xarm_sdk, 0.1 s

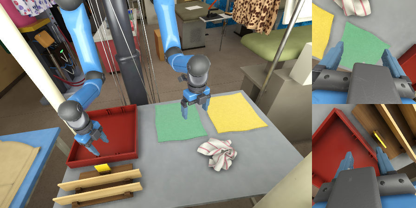R 479 -313 154, 6 11 -99, 69 -73 -4, 56. L 555 121 221, 0 0 -100, 0 -100 0, 94. Base. Camera 948 -174 708, -72 22 -66, 39 91 -12
right.set_servo_cartesian([479.4, -313.2, 153.6, -177.9, -7.0, 43.1])
right.set_gripper_position(505)
left.set_servo_cartesian([554.6, 120.8, 221.3, -180.0, 0.0, 0.0])
left.set_gripper_position(850)
base.move(0.0, 0.0, 0.0)

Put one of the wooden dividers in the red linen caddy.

right.set_servo_cartesian([512.8, -305.0, 162.2, -178.5, -9.0, 54.4])
right.set_gripper_position(441)
left.set_servo_cartesian([554.9, 120.8, 221.1, -180.0, 0.0, 0.0])
